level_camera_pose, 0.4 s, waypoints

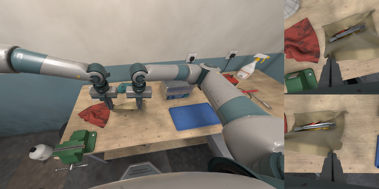R -16 502 338, 0 100 0, 100 0 1, 2. L -196 502 336, 0 100 0, 100 0 4, 2. Base. Head -8 48. Camera 1578, 0 75 66, 100 0 0
R496626334500600500600500501002 L451626334500600500600500504002 B500500500 E500500

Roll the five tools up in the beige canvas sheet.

R496626334500600500600500500000 L451625334499600500600501504000
